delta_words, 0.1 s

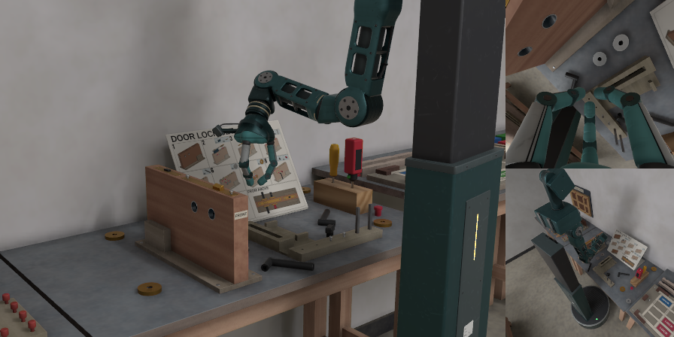R 2 394 1541, -2 99 -13, 49 12 86, 17, tips 0 -17 152, 14 8 152, -14 8 152. Base. Camera 592, 0 23 97, 100 0 0

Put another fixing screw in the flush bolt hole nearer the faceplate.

R right 51 down 26 away 11 tipnear 1 cw 4 open 1t500501500i500500500m500500500 B500500500
